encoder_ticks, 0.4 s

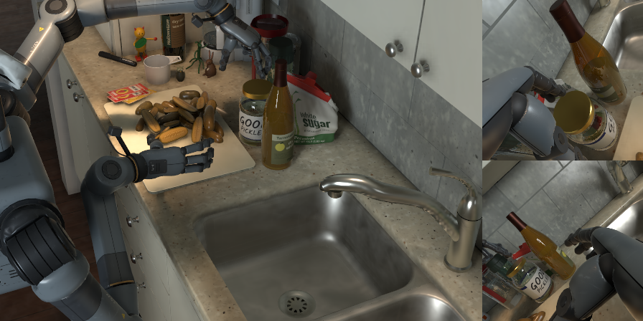R joints 21 13 -61 131 -40 -80 134, 458 88 1074, 60 77 -21, 79 -62 0, 96, tips 17 -24 116, 30 118 116, 6 119 118, -19 119 114. L joints 106 70 -93 73 123 -60 -16, 698 263 1121, -1 -1 -100, -79 61 0, 92, tips 17 8 123, 28 -99 126, 6 -102 125, -13 -40 67. Torso joints 599. Camera -5 -1255 2075, 33 73 -60, 91 -41 1
2291,2198,1350,3539,1593,1141,3577,96,17,-24,116,30,118,116,6,119,118,-19,119,114,3259,2840,988,2884,3450,1364,1867,92,17,8,123,28,-99,126,6,-102,125,-13,-40,67,599

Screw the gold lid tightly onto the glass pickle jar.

2291,2198,1349,3539,1592,1140,3577,96,17,-25,116,30,119,116,6,120,117,-20,119,114,3335,3046,986,3095,3448,1307,1911,92,17,8,123,28,-102,124,6,-102,125,-13,-41,66,599
